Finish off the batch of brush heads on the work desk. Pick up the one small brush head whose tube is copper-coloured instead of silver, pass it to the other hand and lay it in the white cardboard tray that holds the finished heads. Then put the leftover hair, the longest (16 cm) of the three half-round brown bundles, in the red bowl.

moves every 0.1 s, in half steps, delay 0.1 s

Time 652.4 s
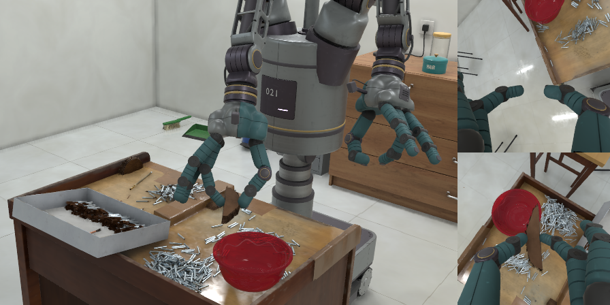C521 R511654563494587451400498509029t500470732i537625732m500527735r463625732e533503688 L599637591483585450453538580045t500538708i537336707m500465711r463336707e600455656

R551510433493492499500
R543510441493494499500
R536506451493496499500
R525502466494496497500
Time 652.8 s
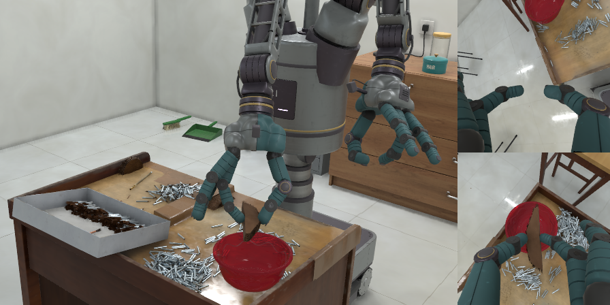C521 R520657551497586449400499505029t500470732i537625732m500527735r463625732e539516684 L599637591483585450453538580045t500538708i537336707m500465711r463336707e600455656

R514500477
R503498491
Rt500507498m500489497
Rt500506498i500499500m500490497
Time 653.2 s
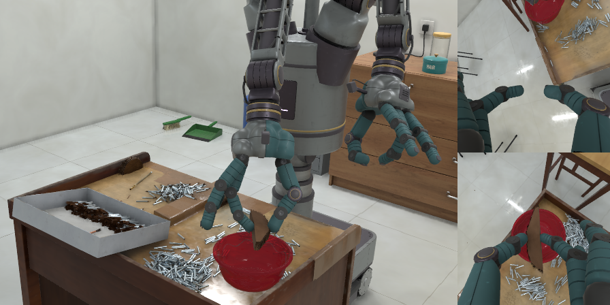C521 R523657546498585448400500503029t500470732i537625732m500527735r463625732e539520684 L599637591483585450453538580045t500538708i537336707m500465711r463336707e600455656

R499496504497500500500t500504499i500504498m500493498r500504498
Ri500509496r500509496
Ri500512494r500512494
Ri500511494r500511494
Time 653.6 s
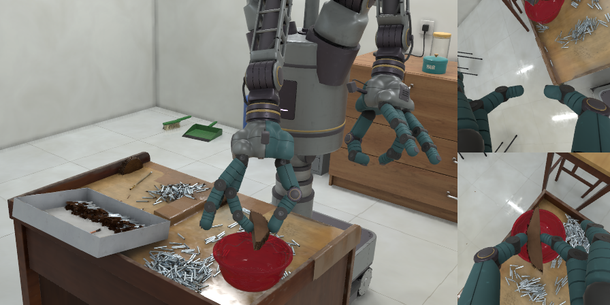C521 R523658547498585447400500503030t500469732i537630730m500528735r463630730e538519684 L599637591483585450453538580045t500538708i537336707m500465711r463336707e600455656

Ri500508496r500507496
R497492503i500505497r500505497
R494492503
Ri500501499
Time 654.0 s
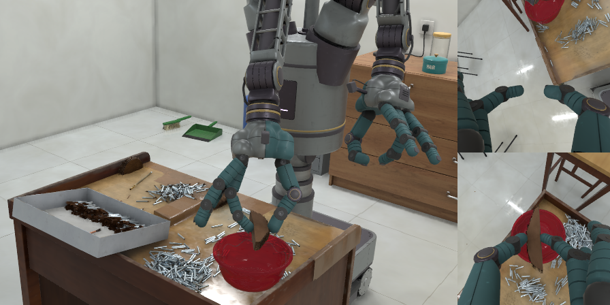C521 R523657546498585447400500503030t500469732i537639725m500528735r463639725e538519684 L599637591483585450453538580045t500538708i537336707m500465711r463336707e600455656

hold
Rr500501499
Ri500501500
R500498503
R497508500
R491522497500502500500
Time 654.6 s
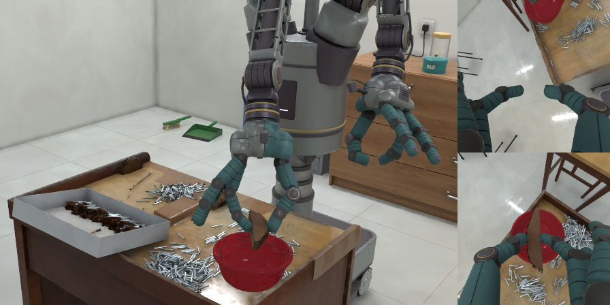C521 R522657546498585447400500503030t500469732i537641724m500528735r463641724e538520683 L599637591483585450453538580045t500538708i537336707m500465711r463336707e600455656

R487538493
R487544493m500492497
R489542497t500506498i500497501m500491497r500498502
R493532499497502500500i500495503m500489497r500494504
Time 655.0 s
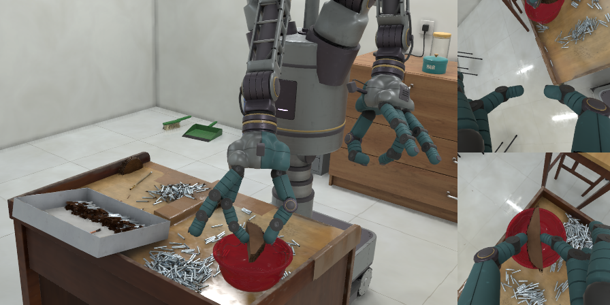C521 R520666544498585448400500504030t500469732i537641724m500528735r463641723e536531682 L599637590483585450453538580045t500538708i537336707m500465711r463336707e600455656

R497520500t500507497i500492504m500488496r500490505
R500510503t500508497i500490505m500487496r500491505
R499502504t500507498m500489497r500491504
Rt500504499m500492498r500496502
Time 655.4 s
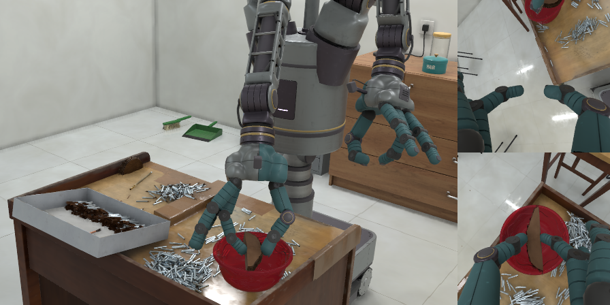C521 R520671544497585447400500505029t500470732i537632729m500527735r463631729e536534682 L599637591483585450453538580045t500538708i537336707m500465711r463336707e600455656

Ri500503499m500493498r500503499
Ri500507497r500508496
Ri500509496r500509495
R500500503i500507496r500507496
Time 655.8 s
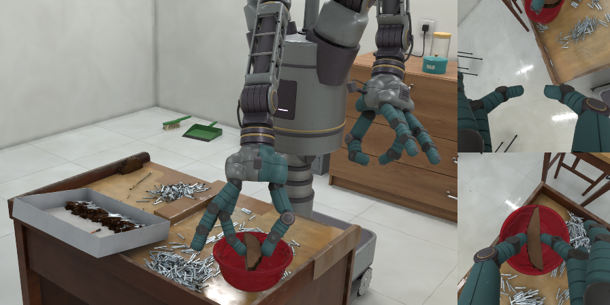C521 R519671544497585447400500505030t500469732i537635727m500528736r463635727e536534682 L599637591483585450453538580045t500538708i537336707m500465711r463336707e600455656

R500504503r500505497
R499506504i500503498
R499504504r500502499
R499504504
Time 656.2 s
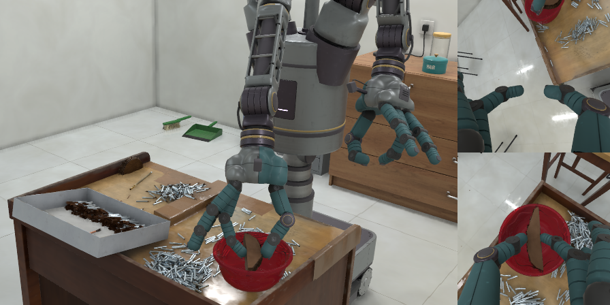C521 R519673544497585447400500505030t500469732i537640724m500528736r463640724e536536682 L599637591483585450453538580045t500538708i537336707m500465711r463336707e600455656

R500504503
R500504503
R500504503
R499504504
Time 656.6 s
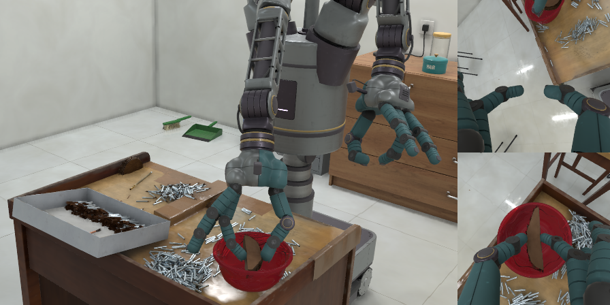C521 R520675544497585447400500505030t500469732i537640724m500528736r463641724e536538682 L599637591483585450453538580045t500538708i537336707m500465711r463336707e600455656

R499504504
R499506504
R500504503
hold
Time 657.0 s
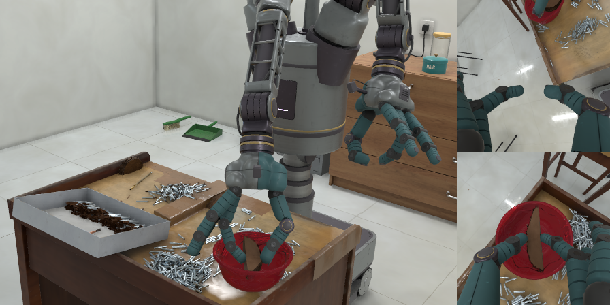C521 R519677544497585447400500505030t500469732i537640724m500527736r463641724e536540682 L599637591483585450453538580045t500538708i537336707m500465711r463336707e600455656

hold
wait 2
Ri500501499r500501500
Rt500502499i500506496m500495498r500505497
Rt500498499i500516489m500501498r500515490
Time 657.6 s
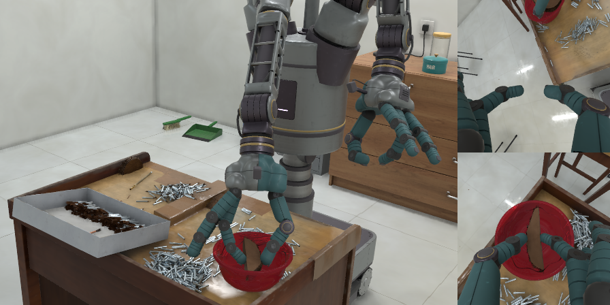C521 R519677544497585447400500505031t500468732i537643722m500528735r463643723e536540682 L599637591483585450453538580045t500538708i537336707m500465711r463336707e600455656

Rt500495500i500520486m500505499r500519486
Ri500518486m500506499r500518486
hold
Rt500498500r500505495
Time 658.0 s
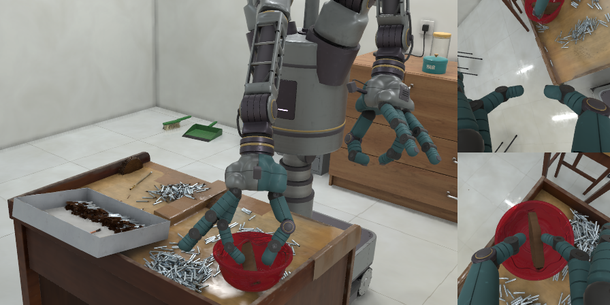C521 R519677544497585447400500505040t500465732i537661710m500533734r463662708e536540682 L599637591483585450453538580045t500538708i537336707m500465711r463336707e600455656

Ri500505496
hold
R500488506i500504496
R500480508i500501499
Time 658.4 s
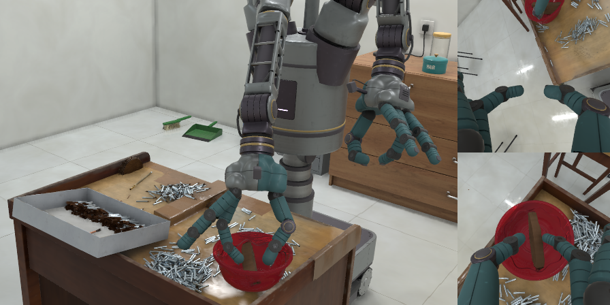C521 R520677544497585447400500505042t500464732i537664706m500534734r463664706e536539682 L599637591483585450453538580045t500538708i537336707m500465711r463336707e600455656

R500464511
R497452517t500498500m500502500
R498436526t500492500m500508500
R499428538t500487500m500513500
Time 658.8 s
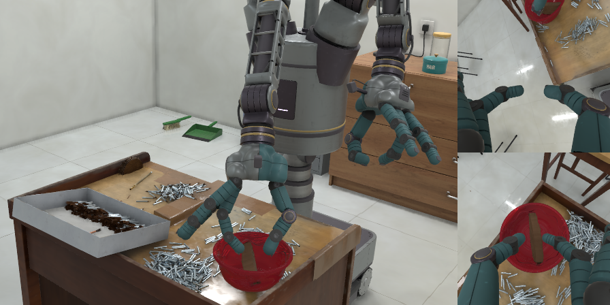C521 R520668547497584446400500505046t500462732i537664706m500536734r463664706e536527682 L599637590483585450453538580045t500538708i537336707m500465711r463336707e600455656

R501424551t500488499m500512500
R501424562
R500424572t500496500
R500426578
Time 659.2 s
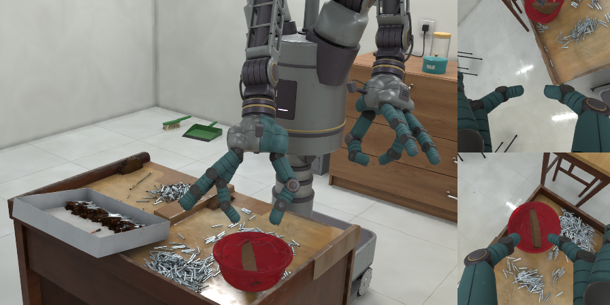C521 R520653559497584445400499505069t500450732i537664706m500548734r463664706e533503688 L599637591483585450453538580045t500538708i537336707m500465711r463336707e600455656

R501432574
R500442564
R499458547
R499472530
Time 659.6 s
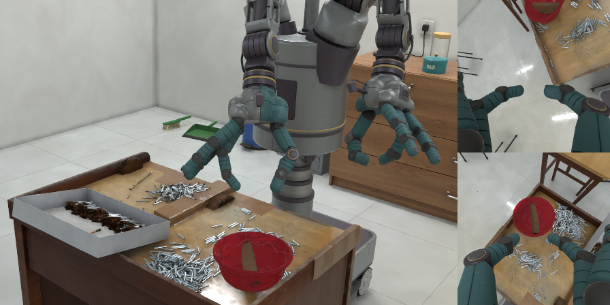C521 R521641572497584445400500505070t500449732i537664706m500548734r463664706e530485695 L599637591483585450453538580045t500538708i537336707m500465711r463336707e600455656

R499486516
hold
hold
hold
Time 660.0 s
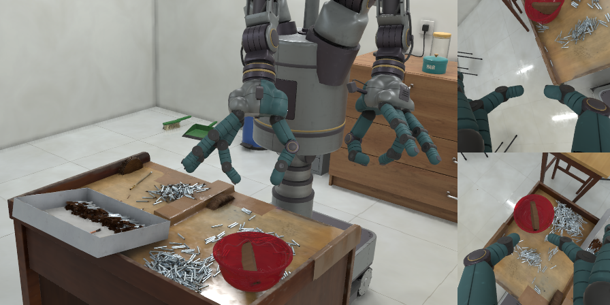C521 R521640574497585447400500505070t500449732i537664706m500548734r463664706e531483696 L599637590483585450453538580045t500538708i537336707m500465711r463336707e600455656

hold
hold
hold
hold
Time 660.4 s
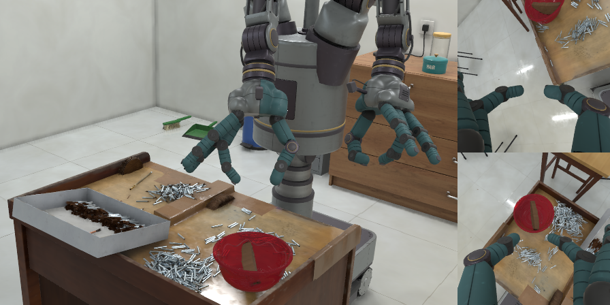C521 R521639574497585447400500505070t500449732i537664706m500548734r463664706e531483696 L599637591483585450453538580045t500538708i537336707m500465711r463336707e600455656

hold
hold
hold
hold
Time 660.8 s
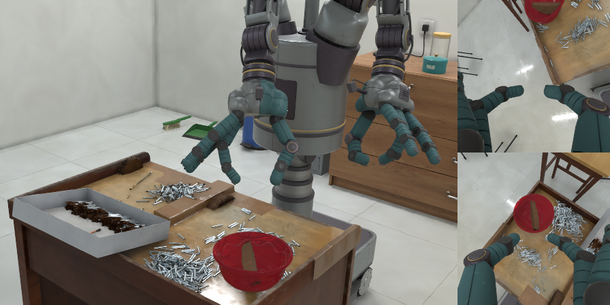C521 R521639574497585447400500505070t500449732i537664706m500548734r463664706e531483696 L599637591483585450453538580045t500538708i537336707m500465711r463336707e600455656

done
